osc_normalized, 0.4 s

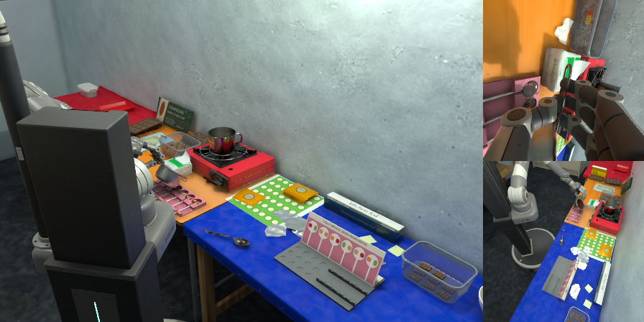R 668 169 119, 63 -51 -58, 53 -26 81, 0, tips 0 -9 175, 30 3 177, 0 9 179, -30 -4 174. Base. Camera -798 -481 917, 87 17 -46, 19 -98 -1

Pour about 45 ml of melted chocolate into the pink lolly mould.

[0.033, -0.022, 0.009, 0.083, 0.100, -0.001, 1.00, 0.000, 0.000, 0.000, 0.000, 0.000, 0.000, 0.000, 0.000, 0.000, 0.000, 0.000, 0.000, 0.000, 0.000, 0.000]
